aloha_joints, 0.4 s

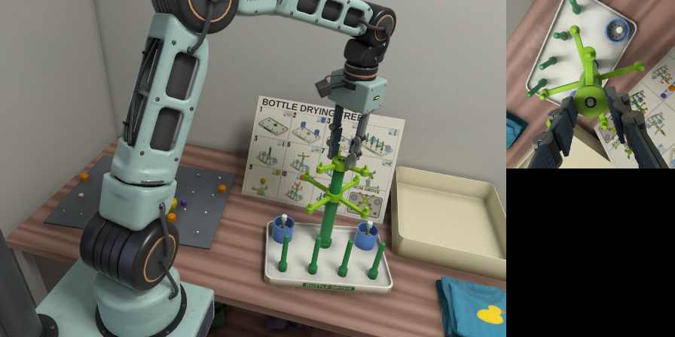R joints 11 22 -31 88 11 74 -9, 437 -282 292, -1 -1 -100, 57 82 -1, 38. Torso joints 340. Base. Camera -325 -262 747, 80 19 -57, 27 -96 5
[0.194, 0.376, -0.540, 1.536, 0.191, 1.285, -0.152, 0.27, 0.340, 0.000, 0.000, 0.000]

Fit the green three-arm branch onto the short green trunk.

[0.195, 0.381, -0.537, 1.552, 0.194, 1.264, -0.155, 0.21, 0.340, 0.000, 0.000, 0.000]
